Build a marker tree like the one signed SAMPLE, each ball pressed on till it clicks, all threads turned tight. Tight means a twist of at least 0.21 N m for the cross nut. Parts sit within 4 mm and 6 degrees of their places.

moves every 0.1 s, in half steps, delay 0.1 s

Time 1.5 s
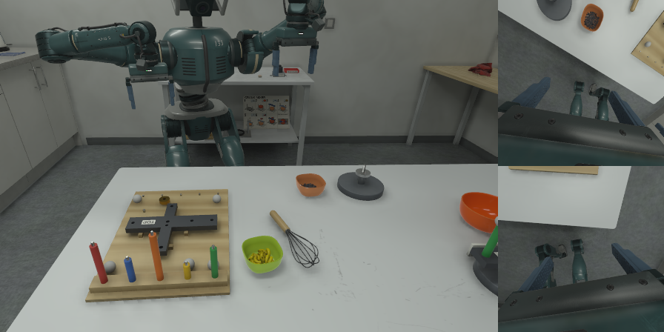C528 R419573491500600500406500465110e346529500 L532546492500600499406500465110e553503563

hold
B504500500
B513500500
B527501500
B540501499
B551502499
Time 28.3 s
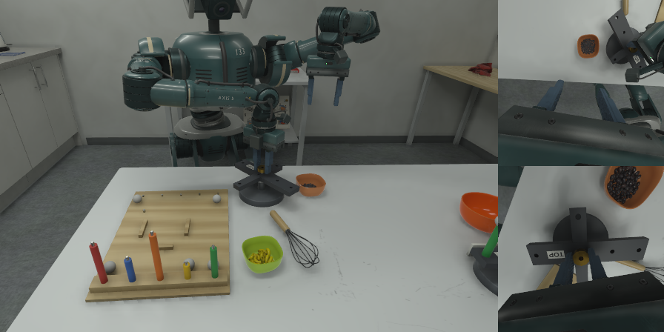C528 R508606447500600499574499433027e435544430 L551562467500600500401500512064e592514530

R497504501500610500500
R497504501500612500500e500500500
R497504501502612501500
R497504501502610501500e502494501
R497504501502610501500
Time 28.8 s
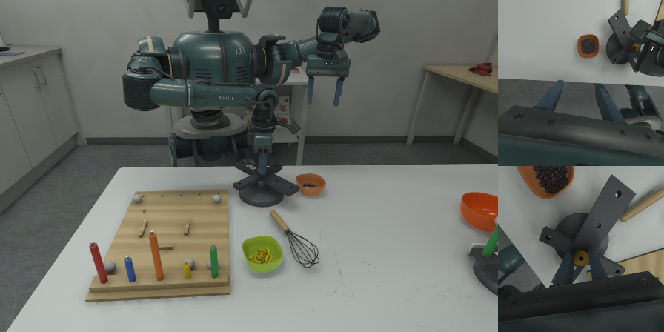C528 R508607446500600499484499401027e435543430 L551562467500600500401500512064e593514529

R497504501500612500500
R497504501500612500500
R497504501503612499500
R497504501503610499500e500496500
R497504501500610500500
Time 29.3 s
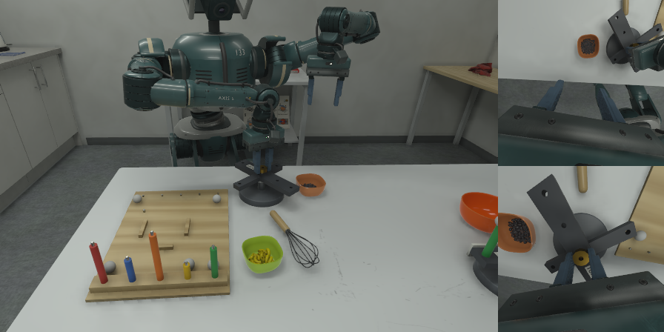C528 R508607446500600499408500460027e435543430 L551562467500600500401500512064e592515530

R497504501500610500500
R497504501500610500500
R497504501500610500500
R499504502501612498500e500498500
R499504502501604498500
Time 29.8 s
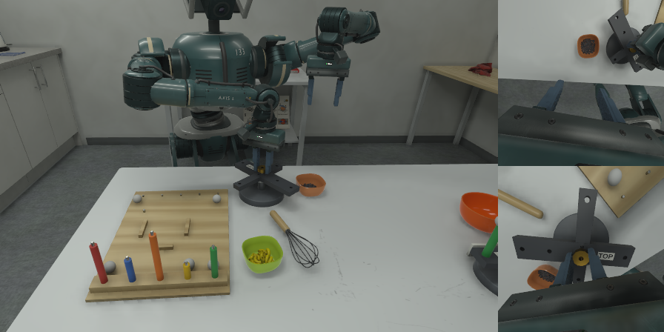C528 R507607446500600499416500555027e435543430 L551562467500600500401500512064e592514530

R499504502500568500500
hold
hold
hold
R499504502500500500512
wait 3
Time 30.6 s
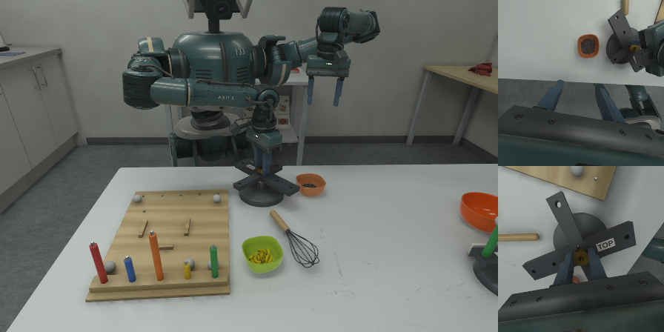C528 R507607446500600499444500583027e435542430 L551562467500600500401500512064e593514530

hold
hold
R500500500500478500500
R498500499500436500500
R498500499500404500500
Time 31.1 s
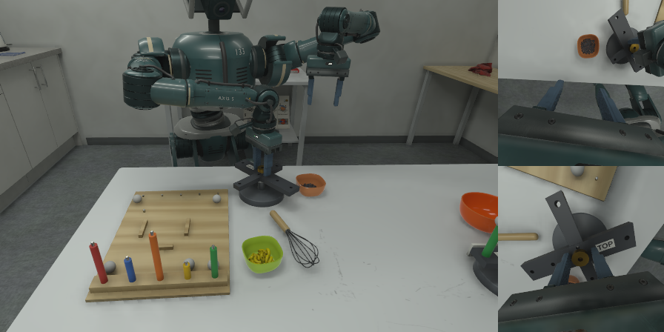C528 R507607447500600500440500580039e435543430 L551562467500600500401500512064e593514530

R501498498500392500500e500500500
R503498499500392500500
R502500501500392500500
R499502502500392500500e500498500
R500500500500394500500
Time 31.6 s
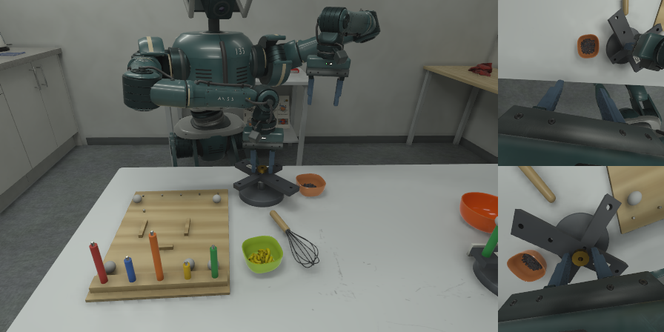C528 R507607447500600500400500509039e435544430 L551562467500600500401500512064e593514529

R500498500500392500500
R500500500500392500500
R500500500500392500500e500498500 Le499500502
R500500500499392502500
R500500500499392502500
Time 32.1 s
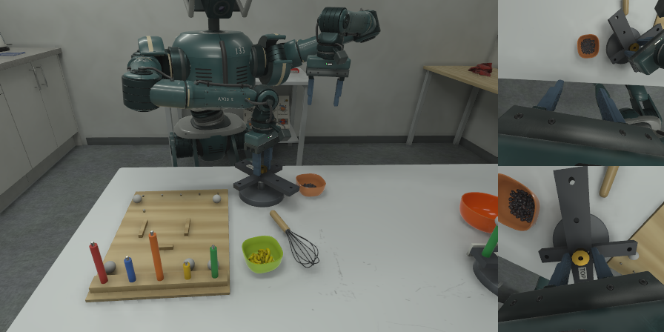C528 R507607447500600500445500416039e435543430 L551562467500600500401500512064e593514530

R500500500500392500500
R500500500500392500500e498498499 Le499500502
R500500500500394500500
R500500500500392500500
R500500500500392500500e500500500
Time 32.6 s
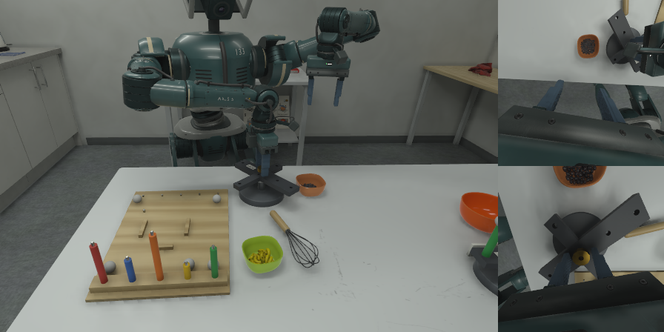C528 R507607447500600500539500408039e435544430 L551562467500600500401500512064e592514530

R500500500500392500500
R500500500500392500500
R500500500500392500500e502498501
R500500500500394500500
R500500500500394500500
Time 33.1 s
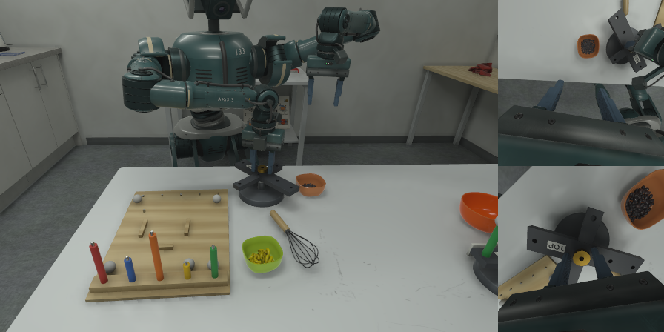C528 R507607447500600500598500482039e435544430 L551562467500600500401500512064e592514530

R500500500500392500500e500498500
R498500499498416499500
R500500500498458499500
R500500500500488500500
hold
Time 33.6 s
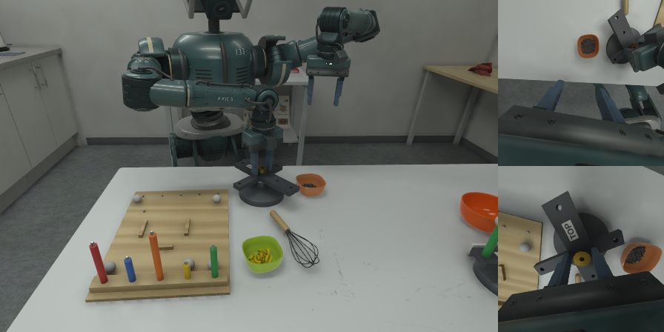C528 R507607447500600499583500555039e435544430 L551562467500600500401500512064e592514530

R500500500500500500477
hold
hold
hold
hold
